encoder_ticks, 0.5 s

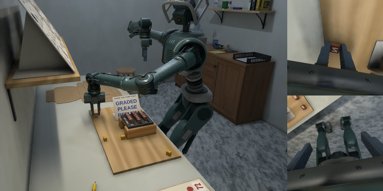R joints 105 24 -74 125 -66 99 -76, 272 -50 290, 0 0 -100, 0 -100 0, 110. L joints 67 33 -71 69 70 -89 127, 563 234 37, 0 0 -100, -100 -7 0, 22. Torso joints 384. Base. Camera 386 1398 628, -7 -92 -39, -100 7 1
3247,2326,1203,3469,1302,3178,1189,110,2813,2421,1238,2829,2846,1039,3493,22,384,0,0,2048

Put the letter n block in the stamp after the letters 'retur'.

3247,2325,1203,3469,1302,3178,1190,110,2813,2448,1239,2871,2853,1030,3447,9,384,0,0,2048
